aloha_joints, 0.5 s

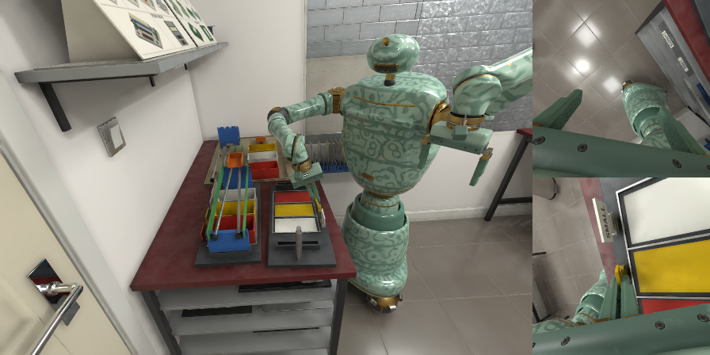R joints 97 20 -90 86 -102 86 -12, 511 7 63, -16 36 -92, 73 -58 -36, 3. L joints 12 139 8 123 160 -84 52, 384 331 249, 1 0 -100, 0 -100 0, 110. Torso joints 237. Base. Camera 1091 498 592, -52 -70 -50, -78 62 -6
[0.217, 2.418, 0.140, 2.140, 2.793, -1.459, 0.912, 1.00, 1.694, 0.343, -1.569, 1.493, -1.784, 1.504, -0.201, 0.02, 0.237, 0.000, 0.000, 0.000]

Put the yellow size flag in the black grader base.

[0.216, 2.420, 0.142, 2.140, 2.794, -1.459, 0.913, 1.00, 1.830, 0.211, -1.718, 1.560, -1.985, 1.584, 0.014, 0.00, 0.237, 0.000, 0.000, 0.000]
